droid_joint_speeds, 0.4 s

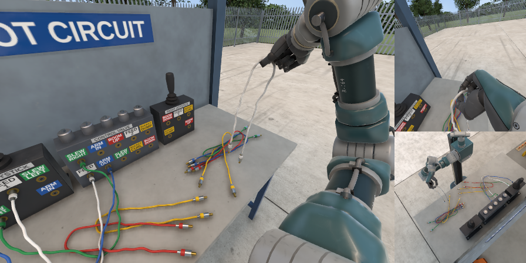R joints 146 96 -83 117 -121 117 -83, 337 -515 434, 70 0 -71, 1 -100 0, 0, tips 17 42 107, 19 51 108, 7 45 63, -10 43 56, -22 42 51. Torso joints 663. Base. Head -42 36. Camera 116 -64 540, 60 -54 -59, -67 -74 0

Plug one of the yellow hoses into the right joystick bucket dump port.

[-0.59, 0.11, 0.51, 0.09, 0.08, -0.10, 0.07, 1.00, 0.000, 0.000, 0.000, 0.000, 0.000, 0.000, 0.000, 0.000, 0.000, 0.000, 0.000, 0.000, 0.000, 0.000, 0.000, -0.007, 0.000, 0.000, 0.000, 0.00, 0.00]
